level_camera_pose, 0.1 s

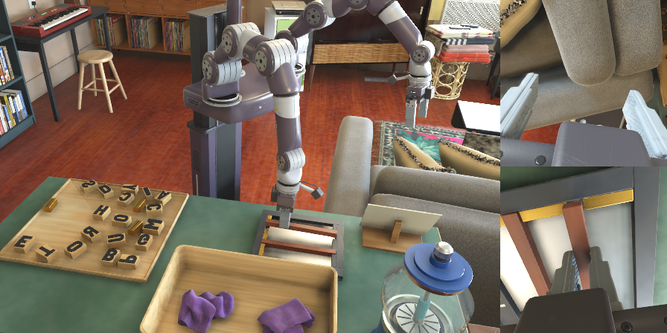R 130 842 1014, 0 100 0, 19 0 98, 16. L 585 637 1327, 12 99 -10, -64 0 -77, 94. Base. Camera 895, 2 54 84, 100 -3 0
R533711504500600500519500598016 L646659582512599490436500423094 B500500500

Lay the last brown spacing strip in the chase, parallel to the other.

R533712504506599515517484597008
